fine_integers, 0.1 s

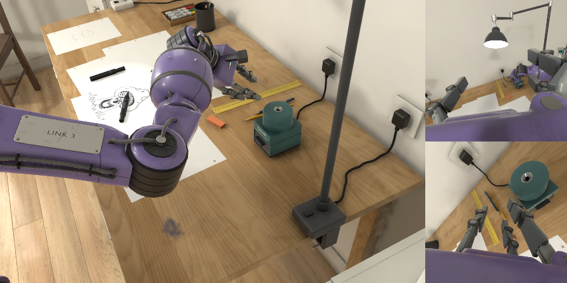R 666 -545 153, 52 -42 -74, -82 1 -58, 40. L 508 -111 533, 51 -86 -7, -86 -51 2, 128. Camera -174 -791 768, 67 29 -68, 33 -94 -8
66646,-54455,15316,-18377,21331,-10617,3984,50846,-11083,53322,16603,-9269,15327,12800

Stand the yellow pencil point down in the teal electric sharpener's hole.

66783,-54478,15116,-18290,21300,-10600,3983,50845,-11092,53308,16603,-9271,15321,12800
